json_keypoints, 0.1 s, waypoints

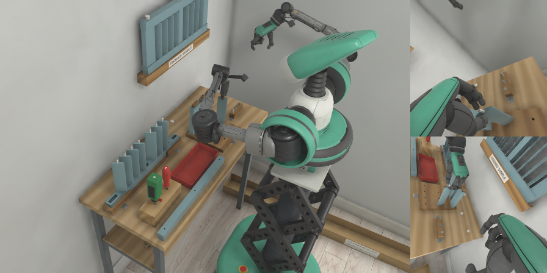R 401 -479 317, 0 0 -100, 70 71 0, 41, tips 16 9 116, 15 85 118, 6 43 74, -9 40 66, -21 39 59. L 445 -188 194, 1 0 -100, -35 94 0, 17, tips 15 -31 124, 24 -62 125, 6 -63 125, -10 -40 67, -22 -39 60. Base. Camera -171 1174 1291, 33 -66 -68, -86 -50 6
{"right": {"points": [400.5, -478.6, 436.5, 379.9, -500.7, 316.5, 422.3, -457.5, 316.5], "thumb": [15.5, 8.6, 116.3], "index": [15.1, 84.9, 117.7], "middle": [6.0, 43.4, 74.2], "ring": [-9.4, 40.4, 65.6], "little": [-21.4, 38.8, 59.1]}, "left": {"points": [444.0, -187.5, 314.5, 438.5, -170.6, 194.4, 451.3, -205.0, 194.6], "thumb": [14.9, -30.9, 124.4], "index": [23.8, -62.5, 125.3], "middle": [6.2, -62.8, 125.1], "ring": [-10.0, -40.3, 66.5], "little": [-21.5, -39.1, 60.1]}, "base": [0.0, 0.0, 0.000]}

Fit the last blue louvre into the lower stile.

{"right": {"points": [400.8, -479.4, 436.5, 379.6, -500.1, 316.3, 421.8, -457.0, 316.6], "thumb": [15.4, 9.5, 116.4], "index": [14.8, 83.8, 117.3], "middle": [6.0, 43.4, 74.3], "ring": [-9.5, 40.5, 65.6], "little": [-21.3, 38.8, 59.2]}, "left": {"points": [443.9, -187.9, 294.9, 438.0, -171.1, 174.9, 450.8, -205.2, 175.0], "thumb": [15.0, -31.3, 124.4], "index": [23.6, -61.6, 125.4], "middle": [6.1, -61.4, 125.3], "ring": [-10.0, -40.4, 66.8], "little": [-21.2, -38.9, 60.3]}, "base": [0.0, 0.3, 0.001]}
